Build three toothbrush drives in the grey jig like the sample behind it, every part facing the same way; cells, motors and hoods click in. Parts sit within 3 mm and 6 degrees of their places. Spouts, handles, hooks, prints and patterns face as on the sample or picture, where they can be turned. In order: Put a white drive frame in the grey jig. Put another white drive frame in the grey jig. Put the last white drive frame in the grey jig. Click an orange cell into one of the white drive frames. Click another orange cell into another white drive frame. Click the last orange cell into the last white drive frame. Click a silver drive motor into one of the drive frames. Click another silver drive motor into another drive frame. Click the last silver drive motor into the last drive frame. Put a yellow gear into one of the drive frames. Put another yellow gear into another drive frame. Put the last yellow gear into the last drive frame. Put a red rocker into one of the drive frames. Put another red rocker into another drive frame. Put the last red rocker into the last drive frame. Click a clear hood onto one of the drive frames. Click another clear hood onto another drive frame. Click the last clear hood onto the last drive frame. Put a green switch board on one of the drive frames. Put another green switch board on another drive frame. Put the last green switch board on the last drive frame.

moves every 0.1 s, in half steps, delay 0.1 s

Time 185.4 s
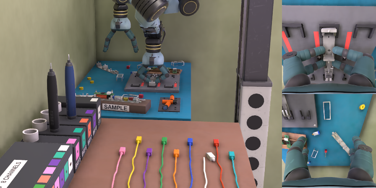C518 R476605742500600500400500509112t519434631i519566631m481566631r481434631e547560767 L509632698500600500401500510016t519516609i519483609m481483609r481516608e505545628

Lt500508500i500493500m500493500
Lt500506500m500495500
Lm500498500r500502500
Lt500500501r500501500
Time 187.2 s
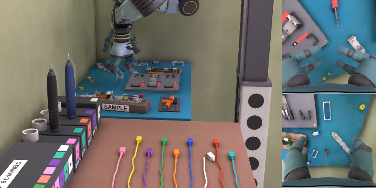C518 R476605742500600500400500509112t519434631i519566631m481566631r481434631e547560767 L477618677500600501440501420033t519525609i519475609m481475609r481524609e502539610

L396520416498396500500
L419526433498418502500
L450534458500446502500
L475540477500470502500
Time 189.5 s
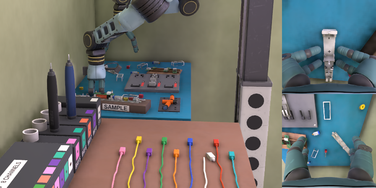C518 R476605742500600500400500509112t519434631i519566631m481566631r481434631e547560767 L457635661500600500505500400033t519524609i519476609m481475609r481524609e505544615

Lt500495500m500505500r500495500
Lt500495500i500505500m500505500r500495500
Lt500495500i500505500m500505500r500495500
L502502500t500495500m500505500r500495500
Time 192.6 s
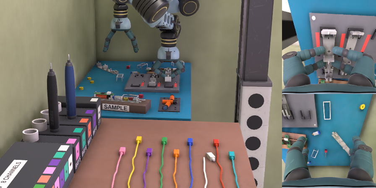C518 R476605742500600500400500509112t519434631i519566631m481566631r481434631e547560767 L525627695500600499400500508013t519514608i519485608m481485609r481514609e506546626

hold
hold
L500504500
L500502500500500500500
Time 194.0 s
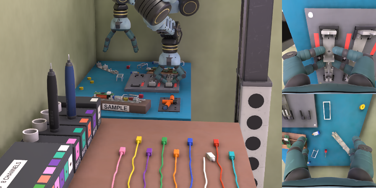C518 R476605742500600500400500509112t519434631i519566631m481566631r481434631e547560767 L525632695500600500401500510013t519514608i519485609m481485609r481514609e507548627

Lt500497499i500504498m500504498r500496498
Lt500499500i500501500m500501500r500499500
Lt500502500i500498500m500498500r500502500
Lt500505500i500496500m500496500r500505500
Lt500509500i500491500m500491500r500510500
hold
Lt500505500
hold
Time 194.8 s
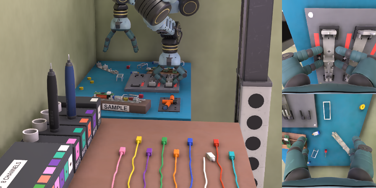C518 R476605742500600500400500509112t519434631i519566631m481566631r481434631e547560767 L525632695500600500401500510029t519523608i519477609m481477609r481523609e507548627

hold
Lt500501501
Li500500501
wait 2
R498502504500496500500t500504500i500495500m500495500r500505500 L502494494
R492504510500488500500t500512500i500488500m500488500r500512500 L501482484502500500500
R477510525500472500500t500512500i500488500m500488500r500512500 L500454462504500500500
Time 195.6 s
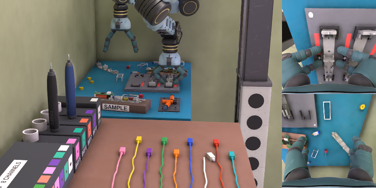C518 R476605742500600500400500508112t519435631i519565631m481565631r481435631e547560768 L525631695500600500401500510033t519525609i519476610m481476609r481524609e507548627

R460518542500452500500t500511500i500489500m500489500r500511500 L501430436506500498500
R442528558500432500500t500511500i500489500m500489500r500511500 L500416402508498498500e477444383
R433538569500420500500t500511500i500489500m500489500r500511500 L501420376510498498500
R435548567500424500500t500511500i500489500m500489500r500511500 L502446362512498500500
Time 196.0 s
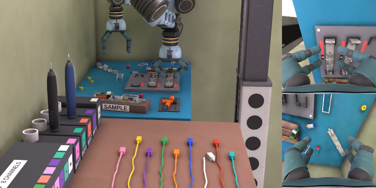C518 R469608748500600500401500483084t519451631i519550632m481550632r481450632e542557771 L525621685500600504401500510033t519525609i519476610m481476609r481524609e504542614

R446552554500436502500t500511500i500490500m500489500r500511500 L504476360512498500500
R467554535500458502500t500511500i500489500m500489500r500511500 L505498376510500500500
R483552519500476502500t500512500i500489500m500489500r500511500 L506508400508500498500e550444402
R494542508t500512500i500489500m500488500r500512500 L505510434506500498500
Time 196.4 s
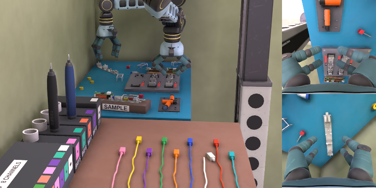C518 R459616758501600500416501446057t519465631i519538632m481537632r481463632e533552773 L525614662501599511400500509033t519525609i519476610m481476609r481524609e510531587

R498530502500496502500t500506499i500489499m500489499r500511499 L503508464
R500516500t500504499i500494499m500494499r500506499 L501504484
Ri500498499
Rt500505499i500495499m500494499r500506499
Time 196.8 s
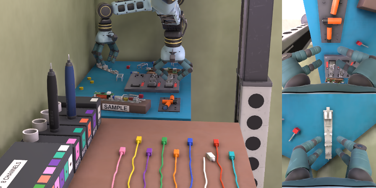C518 R458622759500600500419500442034t519475631i519526631m481525631r481475631e532551772 L526615653502599514400500509033t519525609i519476610m481476609r481524609e515525579

Rt500499500i500500501m500500501r500500501
Rt500503500i500494499m500495499r500505499
Rt500499500i500500501m500501500r500499500
Rt500499501
R504502500
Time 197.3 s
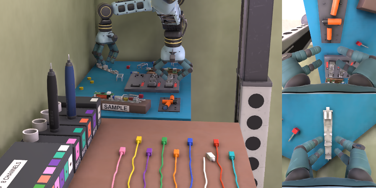C518 R458622759500600500419500442029t519477631i519523631m481523631r481477631e532552772 L526615653502599514400500509033t519525609i519476610m481476609r481524609e515525579

hold
hold
hold
R504510500
R506520500
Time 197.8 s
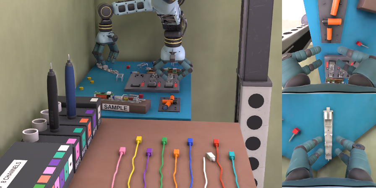C518 R458622759500600500419500442031t519476631i519524632m481523631r481477631e532552772 L526615653502599514400500509033t519525609i519476610m481476609r481524609e515525579

R508532500500502500500
R506540500
R504536502
R502526502
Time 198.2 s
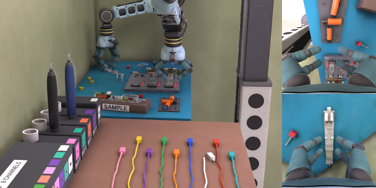C518 R459629759500600500418500443031t519476631i519524632m481523631r481477631e532552770 L526615653502599514400500509033t519525609i519476610m481476609r481524609e515525579

hold
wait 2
Ri500500499
hold
Rt500506500i500495500m500496501r500504501
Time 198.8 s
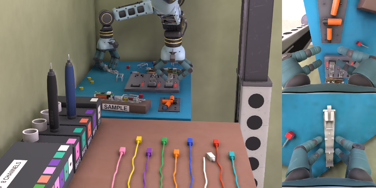C518 R459630760500600500418500443031t519476631i519523631m481523631r481477631e532552769 L526615653502599514400500509033t519525609i519476610m481476609r481524609e515525579

Ri500496500
Ri500496500m500495500r500505500
R502506498t500506500i500495500m500494500r500506500
Rt500506499
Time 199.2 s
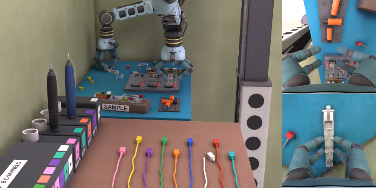C518 R459629759500600500418500443023t519480632i519520631m481521631r481481631e532552769 L526615653502599514400500509033t519525609i519476610m481476609r481524609e515525579

Rt500502499i500499500m500499499r500501499
Rt500505498i500494498m500492497r500507497
Rt500509497i500487495m500486495r500513495
Rt500512495i500483493m500482493r500517493
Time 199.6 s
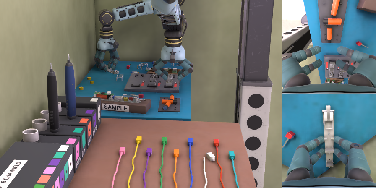C518 R459630759500600500418500443020t518482631i519519631m481519631r481483631e532552770 L526615653502599514400500509033t519525609i519476610m481476609r481524609e515525579

Rt500511496r500516494
hold
Rm500484494
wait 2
R504494496500494500500
R507484488500484500500
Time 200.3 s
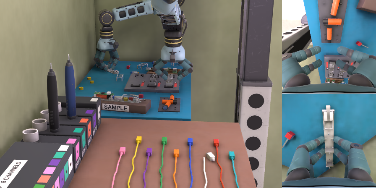C518 R459630759500600500418500443018t518483631i519518631m481518631r481483631e532552770 L526615653502599514400500509033t519525609i519476610m481476609r481524609e515525579

R515464467500460500500
R524450445500434500500
R537454420500404500500
R548468402500382498500
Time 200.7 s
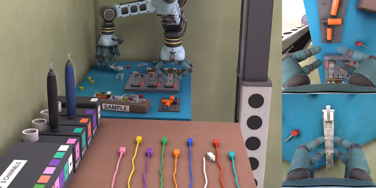C518 R463622751499600500443500418018t518483631i519518631m481518631r481483631e535553773 L526615653502599514400500509033t519525609i519476610m481476609r481524609e515525579

R557482388500368498500
R563490383500362498500
R567496381500360498500
R573502383500360498500
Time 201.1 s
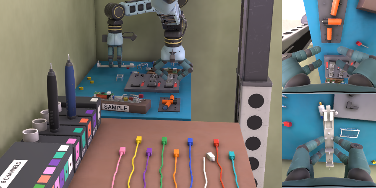C518 R472620734500600501510501401018t518483631i519518631m481518631r481483631e536553773 L526615653502599514400500509033t519525609i519476610m481476609r481524609e515525579

R577508385498360498500
R579512389498362498500
R576516399498372498500
R570516413498386498500
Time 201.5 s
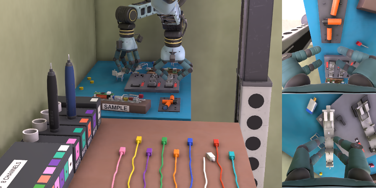C518 R485621714500600501581500442018t518483631i519518631m481518631r481483631e534553771 L526615653502599514400500509033t519525609i519476610m481476609r481524609e515525579

R553516438500416500500
R536516460498444500500
R517514481498472500500
R508510494
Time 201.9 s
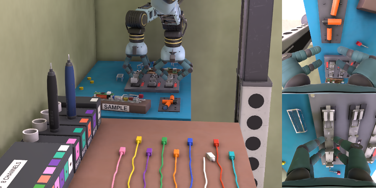C518 R493623703500600500599500487018t518483631i519518631m481518631r481483631e532553768 L526615653502599514400500509033t519525609i519476610m481476609r481524609e515525579

R502506500
R502504500
R502504500
hold
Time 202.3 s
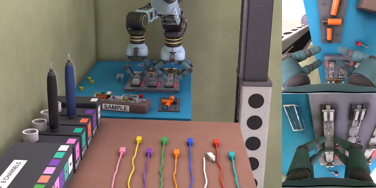C518 R494624703500600500599500489018t518483631i519518631m481518631r481483631e532553767 L526615653502599514400500509033t519525609i519476610m481476609r481524609e515525579

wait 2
R502504502
R500508502500502500500
R500512502
R500514500
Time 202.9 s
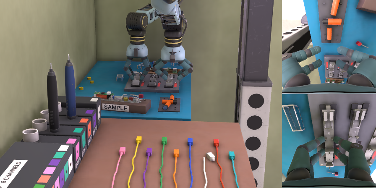C518 R494625703500600500599500489018t518483631i519518631m481518631r481483631e532554767 L526615653502599514400500509033t519525609i519476610m481476609r481524609e515525579

R502512500
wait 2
Rt500508498i500487495m500487496r500513496
Rt500503499i500495498m500495498r500505498
Rt500499500i500501500m500501500r500499500
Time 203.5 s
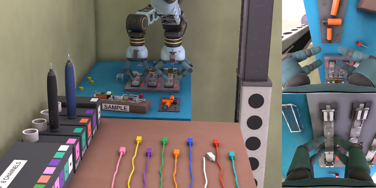C518 R494626703500600500599500488019t518483631i519518631m481519631r481483631e532554766 L526615653502599514400500509033t519525609i519476610m481476609r481524609e515525579

Rt500497500i500503500m500503500r500497500
Rt500496500i500504500m500504500r500496500
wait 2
Rt500498500i500502500m500502500r500498500
Rt500498500m500502500r500498500
Rr500498500
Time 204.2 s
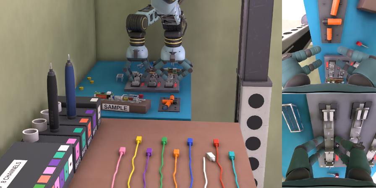C518 R494627703500600500599500488028t518478630i519522630m481523630r481479630e532554766 L526615653502599514400500509033t519525609i519476610m481476609r481524609e515525579

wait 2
R502494502 L502504502t500495499i500504499m500505500r500495500
R500482502 L502508502
R498456504500508500500 L500516500t500495499i500505499m500505500r500495500
R494430508500520500500m500500501 L500524500t500499500i500502500m500501500r500499500
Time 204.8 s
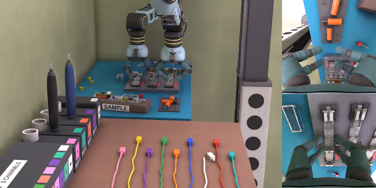C518 R494625703500600500599500488029t518477630i519523630m481524631r481478630e532554767 L526616653502599514400500509026t519521609i519479609m481480609r481521609e515525579

R485418521502548500500r500499501 L500534500t500497499i500505498m500504498r500496498
R475420533502574500500 L502538500t500499500i500501500m500502500r500498500
R468442547500600500500t500499501 L502534500t500497499i500504498m500504498r500496498
R464464560500618500500i500501501 L502524500t500500501i500501500m500501500r500500501
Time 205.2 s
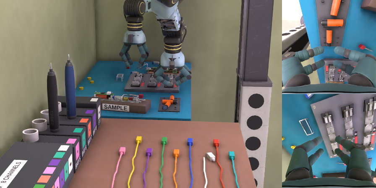C518 R490610708500600500587500451030t518477631i519523630m481524631r481477631e532552771 L526622653502599514400501509019t519518608i519482608m481483608r481517608e515528581

R463480568500628500500 L502514500i500499501m500499501
R465488572502632500500e534516507
R469492573502632500500 Li500499501r500501501
R473496575502634500500
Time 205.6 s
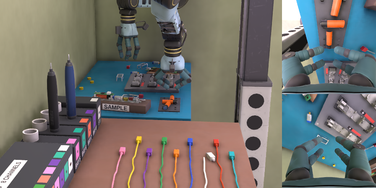C518 R484607718500600500536500407031t518476631i519524631m481524631r481477631e536553773 L526623653502599514400500509020t519518609i519482609m481483609r481517609e515529581

R477496575502634500500
R481498575500632502500
R485498573502632502500
R489500571502632502500
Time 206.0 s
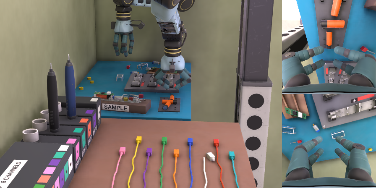C518 R479606731500600500457500410031t518476631i519524631m481524631r481477631e542556773 L526623653502599514400500509020t519518609i519482609m481482609r481518609e515529581

R493502566502632500500
R495502562502632502500
R496504558502632502500
R498506556502632502500
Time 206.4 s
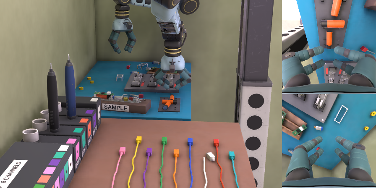C518 R477605744500600500402500478031t518476631i519524631m481524631r481477631e549560770 L526623653502599514400500509020t519518609i519482609m481482609r481518609e515529581

R498508552500634500500
R498508546500634500500
R496508540502632502500
R494510538502632502500
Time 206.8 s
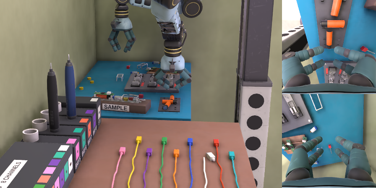C518 R477607753501600500417501556031t518476631i519524631m481524631r481477631e552563763 L526623653502599514400500509020t519518609i519482609m481482609r481518609e515529581

R490510536502630502500
R487510533502626500500
R487510527502612500500
R487508519502592500500
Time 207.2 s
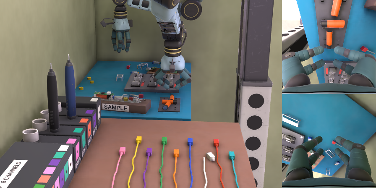C518 R475608759501600500479500598031t518476631i519524631m481524631r481477631e550564753 L526623653502599514400500509020t519518609i519482609m481482609r481518609e515529581

R491506512502562502500
R492504506502536502500
R496502504502516502500
hold
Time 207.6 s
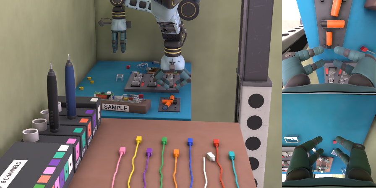C518 R473609761501600500508500600031t518476631i519524631m481524631r481477631e548564750 L526623653502599514400500509020t519518609i519482609m481482609r481518609e515529581

hold
hold
L502510502
L502520502500500502500
L502532504e495512514
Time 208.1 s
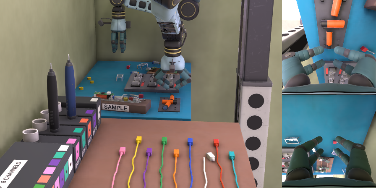C518 R473609761500600501509499600031t518476631i519524631m481524631r481477631e548564749 L526624653502599514400500509020t519518609i519482609m481482609r481518609e515529581

L500540502
L502536502500502500500
L502526500
hold
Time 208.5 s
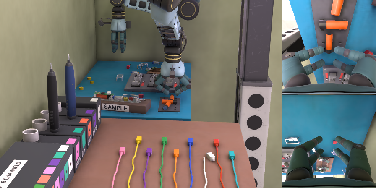C518 R473609761500600501509499600031t518476631i519524631m481524631r481477631e548564749 L526630653501599514400500510020t519518609i519482609m481482609r481518609e514533584

hold
hold
Lt500495500i500505500m500505500r500495500
hold
Lt500495500i500505500m500505500r500495500
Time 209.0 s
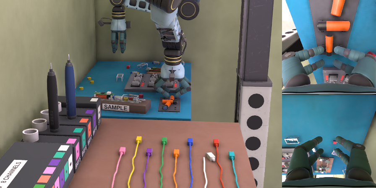C518 R473609761500600501509499600031t518476631i519524631m481524631r481477631e548564749 L526631653501599514400500510018t519517609i519483609m481483609r481517609e514533584

Lt500495500i500505500m500505500r500495500
Lt500495500i500505500m500505500r500495500
Lt500495500i500505500m500505500r500495500
Li500505500m500505500r500495500
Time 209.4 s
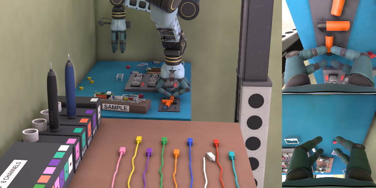C518 R473609761500600501509499600031t518476631i519524631m481524631r481477631e548564749 L526631653501599514400500510004t519510609i519490609m481490609r481510609e514533584

Lt500500499i500500499m500505500r500495500
Lt500497497i500503497m500501498r500498498
Lt500494496i500508494m500505495r500495495
Lt500492494i500512491m500509491r500491491
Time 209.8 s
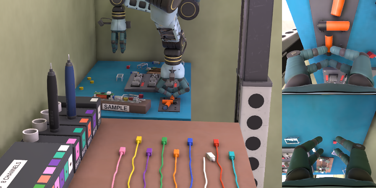C518 R473609761500600501509499600031t518476631i519524631m481524631r481477631e548564749 L526631653501599514400500510004t519510609i519489609m481493609r481507610e514533584

Lr500491492
Lt500492494i500513490
Lm500508494
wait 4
L502504500
hold
hold
L502496502
L502484502
L500456512
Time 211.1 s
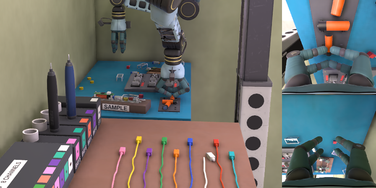C518 R473609761500600501509499600031t518476631i519524631m481524631r481477631e548564749 L526630653501599514400500510004t519509609i519489609m481495607r481505607e514532584

L501434526
L500426560e469494525
L500436594e452514560
R502502500 L499458626e444536604
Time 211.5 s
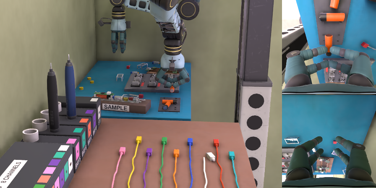C518 R473609761500600501509499600031t518476631i519524631m481524631r481477631e548564749 L526621658501599514400500510004t519509609i519490609m481495607r481505607e513531584

L500482646
L502502644
L501514630
L502526594
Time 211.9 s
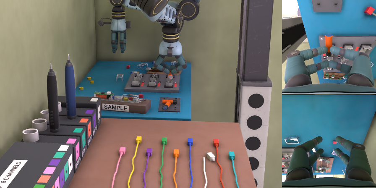C518 R473609761500600501509499600031t518476631i519524631m481524631r481477631e548564749 L525616681501599513400500510004t519509609i519490609m481495607r481505607e504538604

L502532560
L501532528
L500524510
L500514500
